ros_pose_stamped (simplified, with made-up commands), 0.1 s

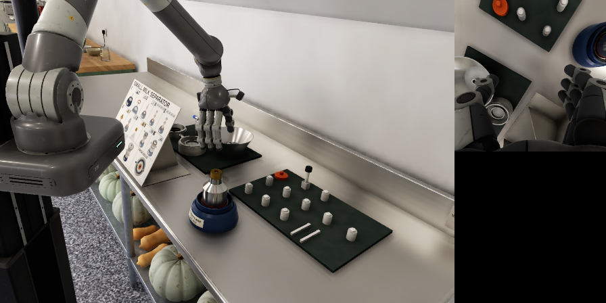R 397 405 175, 20 -2 -98, -34 -94 -5, 129, tips 0 -77 176, 30 75 178, 0 75 178, -30 75 178. Base. Camera 489 -637 620, -6 90 -44, 99 9 6
pose: {position: {x: 0.3972, y: 0.4054, z: 0.1751}, orientation: {x: -0.979, y: 0.175, z: -0.101, w: 0.009}}
gripper: {position: 0.1287}
thumb: {thumb_x: 0.0000, thumb_y: -0.0770, thumb_z: 0.1761}
index: {index_x: 0.0303, index_y: 0.0747, index_z: 0.1784}
middle: {middle_x: 0.0000, middle_y: 0.0750, middle_z: 0.1784}
ring: {ring_x: -0.0303, ring_y: 0.0752, ring_z: 0.1782}
base: {forward: 0.0000, left: 0.0000, turn_left: 0.000}

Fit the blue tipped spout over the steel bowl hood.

pose: {position: {x: 0.3908, y: 0.4566, z: 0.1708}, orientation: {x: -0.993, y: 0.020, z: -0.117, w: 0.026}}
gripper: {position: 0.1294}
thumb: {thumb_x: 0.0000, thumb_y: -0.0771, thumb_z: 0.1759}
index: {index_x: 0.0303, index_y: 0.0748, index_z: 0.1782}
middle: {middle_x: 0.0000, middle_y: 0.0753, middle_z: 0.1782}
ring: {ring_x: -0.0303, ring_y: 0.0751, ring_z: 0.1781}
base: {forward: -0.0001, left: 0.0000, turn_left: 0.000}
